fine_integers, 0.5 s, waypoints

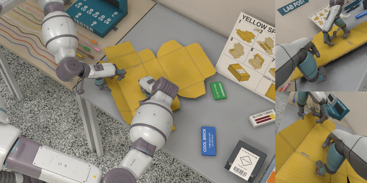R 717 -72 10, 1 0 -100, 0 100 0, 36, tips 23 19 139, 23 97 141, 8 54 93. L 604 49 33, 32 1 -95, -95 -1 -32, 24, tips 25 -27 134, 25 -89 135, 8 -54 93. Base. Camera 326 -899 1483, 21 50 -84, 92 -39 0
71695,-7214,957,66,31286,8,3585,2328,1927,13945,2304,9670,14082,829,5435,9315,60416,4936,3343,-20600,20286,-3227,2447,2462,-2683,13364,2487,-8893,13493,823,-5445,9327,0,0,0

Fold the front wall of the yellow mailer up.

71546,-7321,-775,-38,31373,-108,3480,2318,2029,14140,2307,9573,14357,833,5451,9258,67036,5550,4568,-21761,21430,-1186,2156,2425,-3042,13187,2473,-8893,13485,822,-5442,9310,0,2,-3
